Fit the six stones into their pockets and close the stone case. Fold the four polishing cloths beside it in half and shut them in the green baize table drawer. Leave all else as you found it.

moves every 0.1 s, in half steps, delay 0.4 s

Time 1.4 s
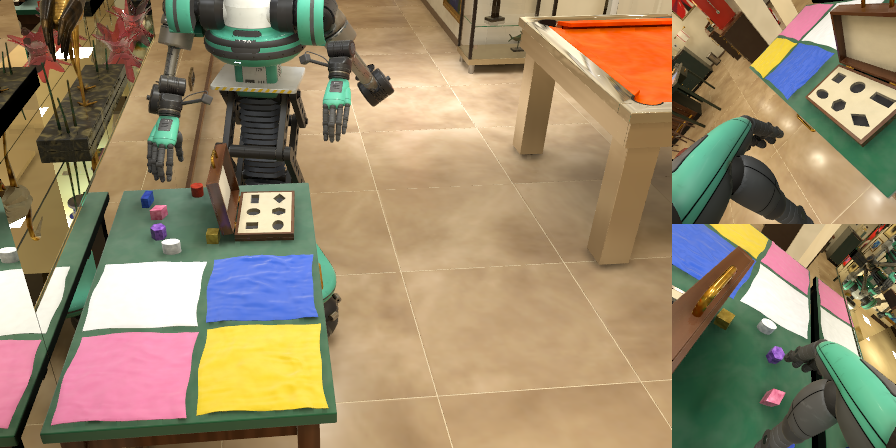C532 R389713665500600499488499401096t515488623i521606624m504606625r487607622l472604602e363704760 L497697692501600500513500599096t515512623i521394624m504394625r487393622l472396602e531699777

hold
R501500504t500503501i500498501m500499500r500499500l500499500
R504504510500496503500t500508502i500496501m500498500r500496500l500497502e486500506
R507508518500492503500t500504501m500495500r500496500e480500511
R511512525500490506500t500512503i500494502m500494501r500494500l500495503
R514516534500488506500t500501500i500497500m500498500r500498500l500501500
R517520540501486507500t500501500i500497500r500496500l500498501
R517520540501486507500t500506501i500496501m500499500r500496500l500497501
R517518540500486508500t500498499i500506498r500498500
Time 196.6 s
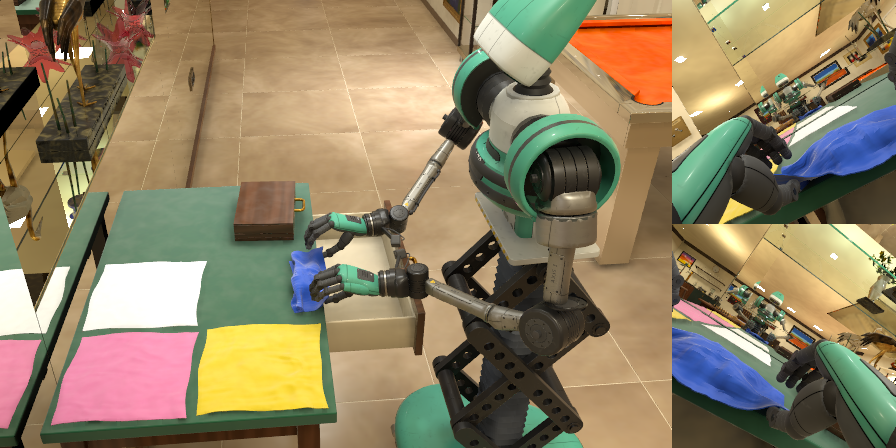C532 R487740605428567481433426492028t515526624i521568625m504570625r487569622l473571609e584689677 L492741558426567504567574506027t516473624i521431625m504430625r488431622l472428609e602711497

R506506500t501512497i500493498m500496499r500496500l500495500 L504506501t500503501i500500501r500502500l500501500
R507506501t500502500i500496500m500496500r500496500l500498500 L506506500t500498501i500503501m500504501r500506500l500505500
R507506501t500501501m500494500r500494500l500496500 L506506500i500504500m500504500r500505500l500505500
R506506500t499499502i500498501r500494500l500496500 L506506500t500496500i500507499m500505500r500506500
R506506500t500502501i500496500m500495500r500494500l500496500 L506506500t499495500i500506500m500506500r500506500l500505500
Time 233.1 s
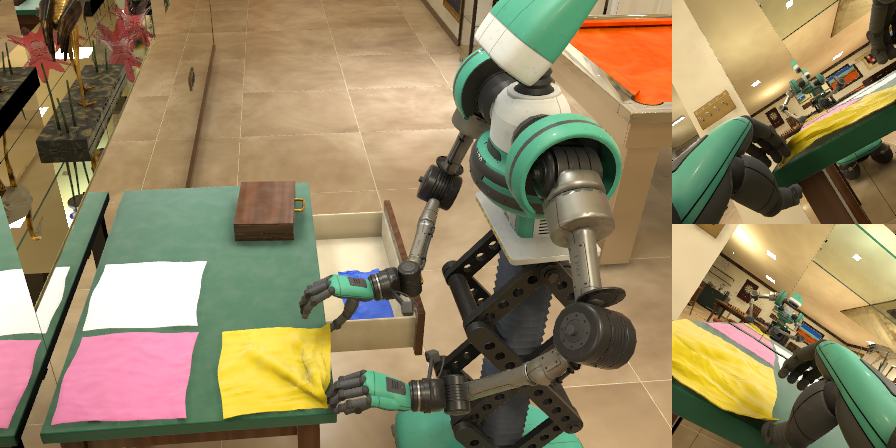C532 R490739535432572482429430492055t514507624i521576625m504578625r488575622l472577609e565708626 L503749483421562503562578506036t515479625i521428625m504428625r488427622l472425609e601677451

R501514501i500497500m500497500r500497500l500497500
R501514501t501508500i500497500m500497500r500497500l500497500
R500514503t501507500i500497500m500497500r500497500l500497500 L499500499m500500501
R500512503t501506500i500497500m500497500r500497500l500497500 Lm500499500
R499512501t501506499i500496499m500496500r500496500l500496500
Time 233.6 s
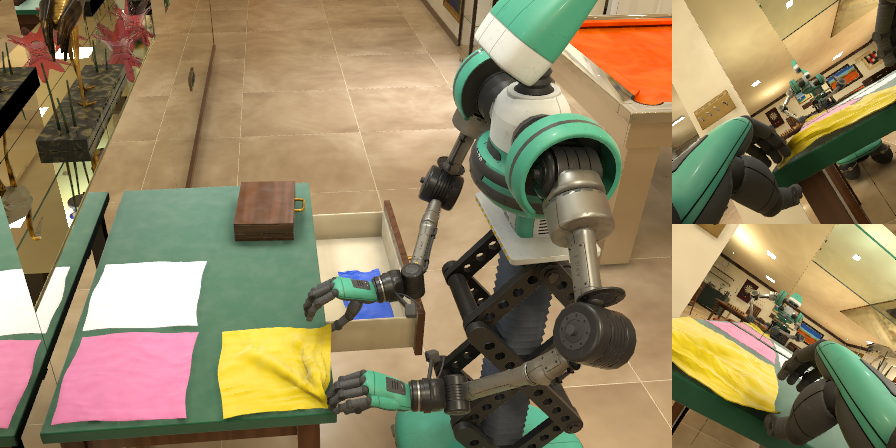C532 R491741535432571482429430492043t514516624i521573625m504575625r488572622l472574609e566708626 L503749483421562503562579506036t515479625i521428625m504428625r488427622l472425609e601677451

Rt501506499i500496499m500496500r500496500l500496500
R496508501
Ri500498500m500498500r500498500
Rt501505500l500498500
Ri500498500m500499500r500499500
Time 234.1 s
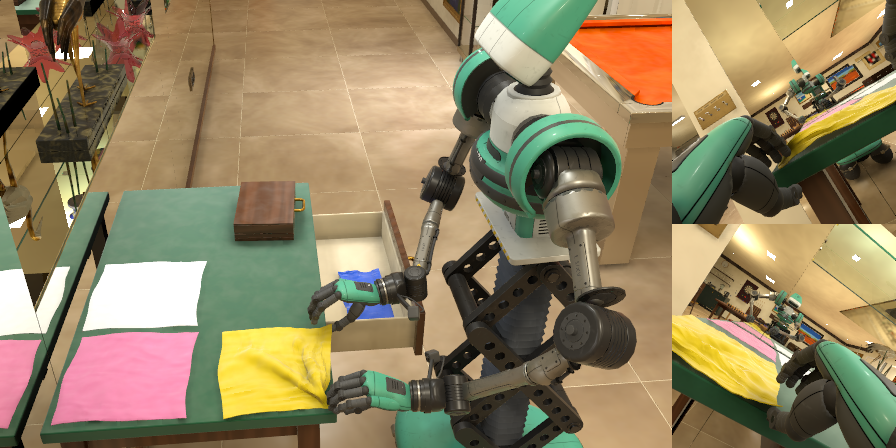C532 R493742535432571482429430492029t515524624i521567624m504569625r488566622l472568609e567709627 L503749483421562503562578506036t515479625i521428625m504427625r488427622l472425609e601677451

Rt501505500m500498500r500498500l500498500
Rt501506499i500498500
Ri500498500m500498500r500498500l500498500
Rt501506499m500498500r500498500
Rt501506499
Rt501507499i500499500l500499500
Rm500499500r500499500
Ri500499500l500499500
Ri500499500m500499500r500499500
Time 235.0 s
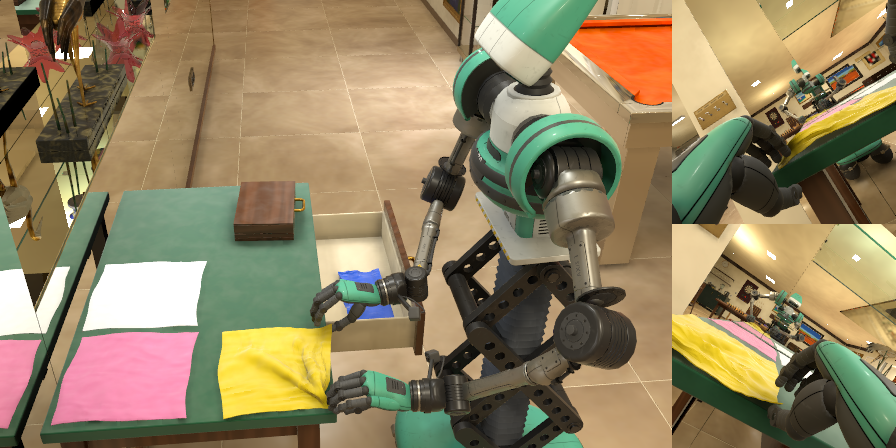C532 R493743535432571482429430492023t515525624i520562624m504564625r488561622l472563609e567709627 L503749483421562503562578506036t515479625i521428625m504427625r488427622l472425609e601677451

Rt501507499l501499500
Ri500499500m500499500r500499500
Rl500499500
Rt501508499i500499500r500499500l500499500
Rm500499500l500499500
Ri500499500r500499500l500499500
Rt501509499i500499500m500499500r500499500l500499500
Ri500499500m500499500r500499500l500499500
Ri500499500m500498500r500499500l500499500
Rt501509498i500498500r500498500l500498500
hold
Rt501510498m500499500
Ri500499500r500499500l500499500
hold
Rt501510498m500499500l500499500
Ri500499500r500499500
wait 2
R493502501
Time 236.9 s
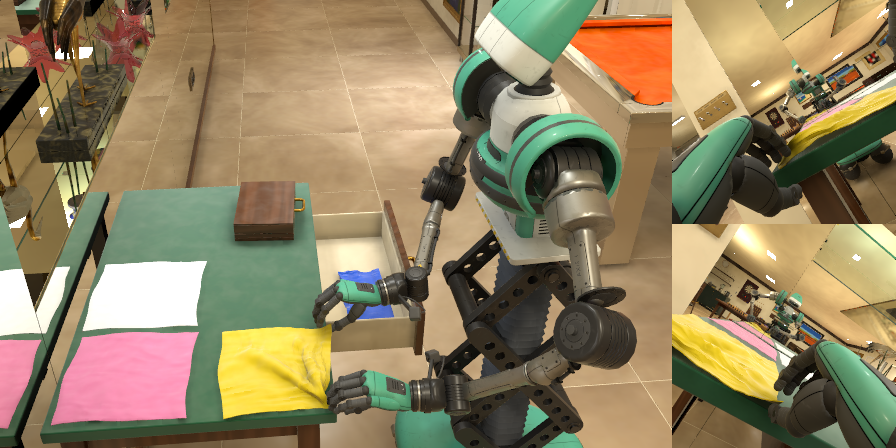C532 R494743535432571482429430492015t515527624i520556624m504559625r488555622l472557609e567709627 L503749483421562503562579506036t515479625i521428625m504427625r488427622l472425609e601677451

R494500500t501506499i501504500m500503500r500505500l499505500
Rt501500500i501510501m499508501r500508500l500511500
R494498500t500497500i500513501m500511501r500513500l499513500
R494496503t501497500m500508500r500512500l500509500
R496496501t501498499i500505500l500506500
R494496500l501503500
R493496499
R490496499
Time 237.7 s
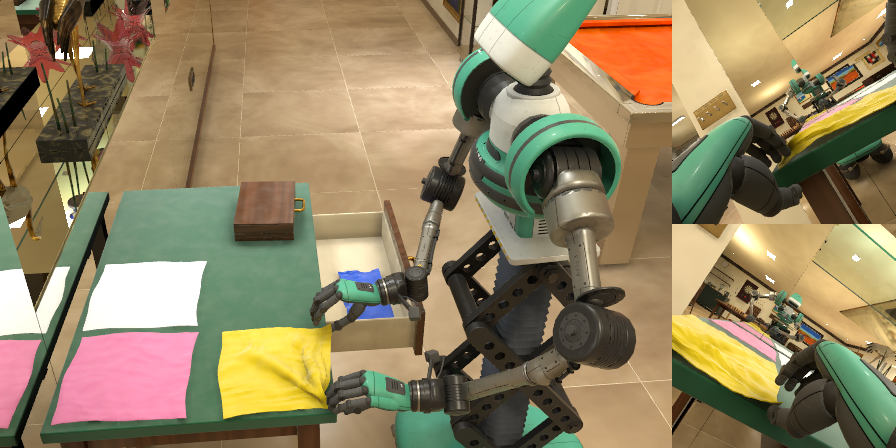C532 R493742535432571482429430492029t515524625i521568625m504569626r488567622l472569609e567709627 L503749483421562503562578506036t515479625i521428625m504427625r488427622l472425609e601677451

R487498499t500503500
R484500499t500506500
R483502500t500508500
Rt501510499
R484504501t501512499
